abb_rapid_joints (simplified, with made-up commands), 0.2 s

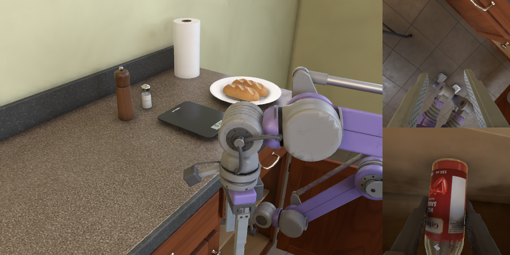R joints -7 77 131 1 16 -3, 761 -61 476, 87 13 -47, -14 99 0, 46. L joints 24 10 73 4 80 -157, 428 364 949, -1 0 -100, 73 -68 -1, 52. Torso joints 140. Camera 209 784 1455, 53 -69 -49, -79 -61 0
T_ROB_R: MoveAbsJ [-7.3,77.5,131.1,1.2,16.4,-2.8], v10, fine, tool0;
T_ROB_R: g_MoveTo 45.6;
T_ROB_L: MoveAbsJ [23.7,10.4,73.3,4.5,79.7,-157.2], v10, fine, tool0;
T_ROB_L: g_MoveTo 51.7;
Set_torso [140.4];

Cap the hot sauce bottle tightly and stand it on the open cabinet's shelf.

T_ROB_R: MoveAbsJ [-7.3,77.2,131.0,1.3,16.5,-2.8], v10, fine, tool0;
T_ROB_R: g_MoveTo 35.5;
T_ROB_L: g_MoveTo 52.2;
